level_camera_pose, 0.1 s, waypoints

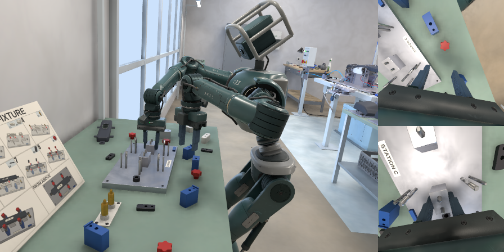R -128 435 1179, 0 100 0, -100 0 6, 36. L 22 342 966, 0 100 0, 69 0 -73, 54. Base. Camera 482, 2 28 96, 100 -7 0
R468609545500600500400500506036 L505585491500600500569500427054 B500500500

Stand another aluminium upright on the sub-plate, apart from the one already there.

R468609545500600500400500505048 B500499500
